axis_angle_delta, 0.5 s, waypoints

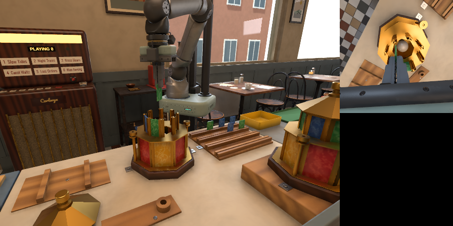R 546 173 266, 0 0 -100, -5 100 0, 2. Base. Camera 1059 485 362, -84 -45 -32, -46 89 -2

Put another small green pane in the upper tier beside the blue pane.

position: 3.9 -2.9 -2.6; rotation: 0.01 -0.09 1.00 5.2; gripper: 0.0
base: 0.0 0.0 0.0
